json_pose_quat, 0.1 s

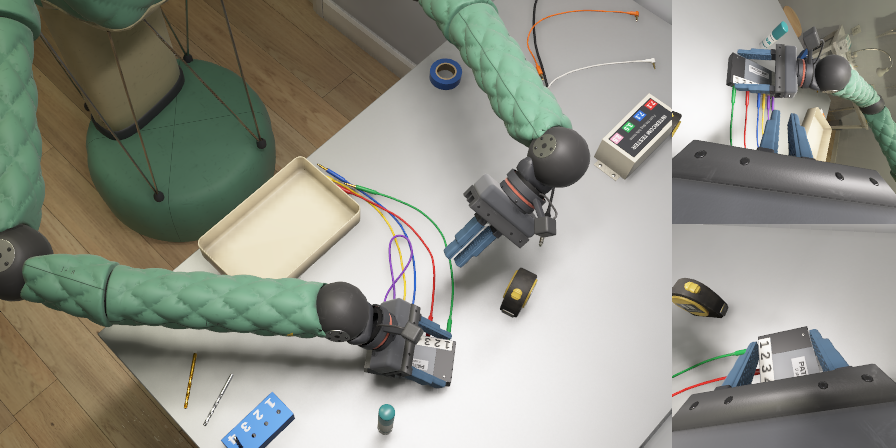R 1041 -283 28, 68 36 -64, 47 -88 0, 70. L 981 -173 158, -23 -79 -57, -77 -21 60, 13. Camera 1190 -681 1289, -30 34 -89, 78 63 -3
{"right": {"position": [1.041, -0.283, 0.028], "rotation": [0.101, -0.878, -0.221, -0.412], "gripper": 0.070}, "left": {"position": [0.981, -0.173, 0.158], "rotation": [0.452, 0.769, -0.439, 0.109], "gripper": 0.013}}

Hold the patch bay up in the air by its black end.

{"right": {"position": [1.041, -0.283, 0.046], "rotation": [0.101, -0.879, -0.221, -0.411], "gripper": 0.060}}
